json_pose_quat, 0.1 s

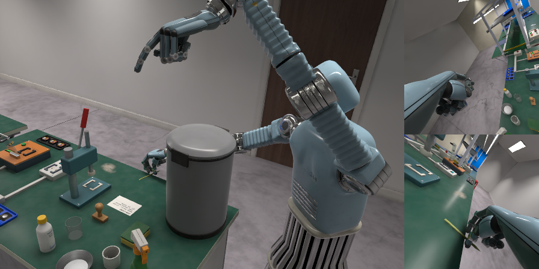R 579 -538 19, -1 4 -100, 58 -81 -3, 19, tips 16 72 126, 26 108 128, 7 107 127, -9 63 72, -20 61 63. L 599 -1 661, 0 0 -100, -100 0 0, 0, tips 34 -119 86, 32 -167 127, 6 -63 69, -9 -58 63, -21 -58 57. Camera 732 729 840, -27 -86 -43, -96 27 6
{"right": {"position": [0.579, -0.538, 0.019], "rotation": [0.019, -0.952, -0.307, 0.000], "gripper": 0.019, "thumb": [0.016, 0.072, 0.126], "index": [0.026, 0.108, 0.128], "middle": [0.007, 0.107, 0.127], "ring": [-0.009, 0.063, 0.072], "little": [-0.020, 0.061, 0.063]}, "left": {"position": [0.599, -0.001, 0.661], "rotation": [0.000, 0.707, -0.707, -0.001], "gripper": 0.000, "thumb": [0.034, -0.119, 0.086], "index": [0.032, -0.167, 0.127], "middle": [0.006, -0.063, 0.069], "ring": [-0.009, -0.058, 0.063], "little": [-0.021, -0.058, 0.057]}}

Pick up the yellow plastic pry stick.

{"right": {"position": [0.570, -0.541, 0.017], "rotation": [0.006, -0.963, -0.269, -0.001], "gripper": 0.020, "thumb": [0.015, 0.070, 0.127], "little": [-0.020, 0.060, 0.062]}, "left": {"position": [0.598, -0.001, 0.661], "rotation": [0.000, 0.707, -0.707, 0.000], "middle": [0.006, -0.062, 0.069], "ring": [-0.009, -0.058, 0.064]}}
